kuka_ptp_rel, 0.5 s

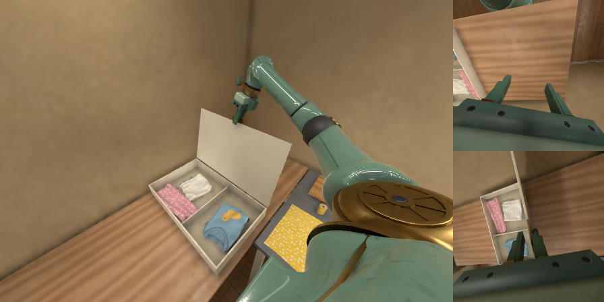R joints 74 61 -37 71 124 -127 -134, 529 -497 371, 28 20 -94, 7 -98 -19, 17. L joints 88 62 -76 121 127 -112 80, 407 254 301, 7 -10 -99, 27 96 -8, 70. Torso joints 398. Base. Head -42 36. Camera 112 -59 650, 60 -54 -59, -67 -74 0

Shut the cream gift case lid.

R: PTP_REL {A1 0.19, A2 0.38, A3 -2.89, A4 10.73, A5 -1.34, A6 0.02, A7 8.91}
R: GRIP(17.4)
